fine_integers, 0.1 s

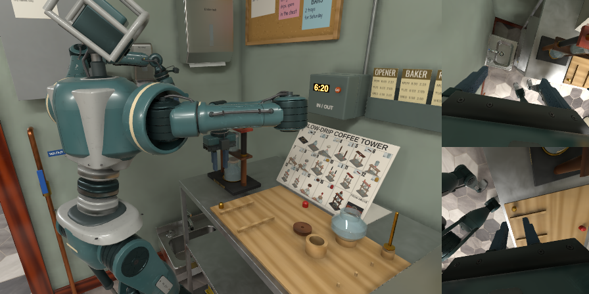R 328 -187 178, 0 0 -100, 91 -42 0, 31. L 511 226 348, 24 -19 -95, -40 -91 9, 110. Base. Camera -385 -722 566, 76 56 -33, 59 -81 -2
32808,-18666,17755,-26494,-16882,-73,3146,51075,22599,34804,29121,-5854,4113,11000,0,0,0

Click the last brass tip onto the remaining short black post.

31594,-19475,11895,-26490,-16875,-33,3146,51092,22604,34788,29128,-5854,4112,11000,9,14,0
